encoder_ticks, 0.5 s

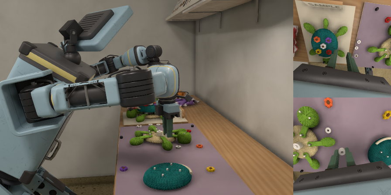R joints 133 30 -98 103 -82 86 54, 502 -114 101, 1 -1 -100, 30 -95 1, 20. L joints 137 62 -88 98 100 -104 -150, 507 373 192, -1 -1 -100, -13 -99 1, 28. Torso joints 323. Base. Camera 353 -1102 440, 7 98 -19, 100 -8 -3
3563,2392,938,3217,1113,3029,2665,20,3606,2756,1052,3168,3181,867,346,28,323,0,0,2048

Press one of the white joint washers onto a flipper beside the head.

3547,2193,948,3110,1115,3016,2757,0,3608,2755,1053,3168,3182,866,347,28,322,0,0,2048
